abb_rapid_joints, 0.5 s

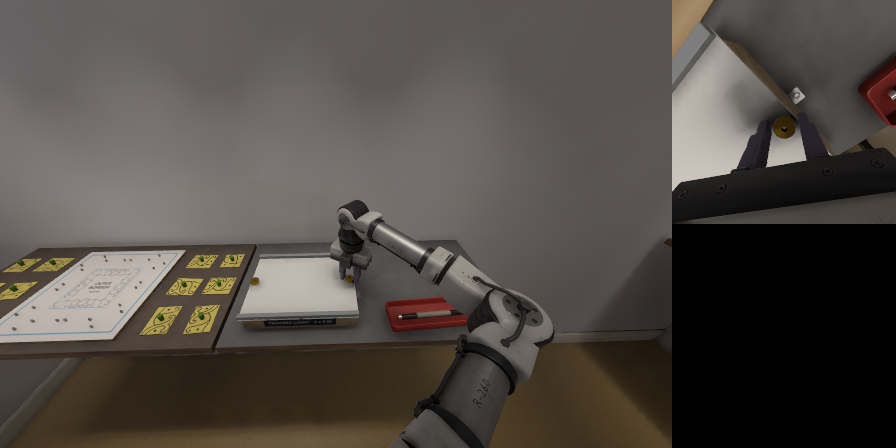R joints 54 89 -83 101 -89 97 -108, 751 -35 78, 0 0 -100, -44 -90 0, 35. Torso joints 627. Base. Camera 259 1 590, 84 1 -54, 1 -100 0
MoveAbsJ [54.1,89.3,-83.2,100.6,-89.3,96.7,-107.6], vmax, fine, tool0;
g_MoveTo 34.7;
Set_torso [627.5];
Set_base [0.0,0.0,0.0];

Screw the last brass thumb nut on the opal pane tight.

MoveAbsJ [53.9,89.3,-83.2,100.4,-89.2,96.7,-152.8], vmax, fine, tool0;
g_MoveTo 0.0;
Set_base [-0.1,-0.1,0.0];
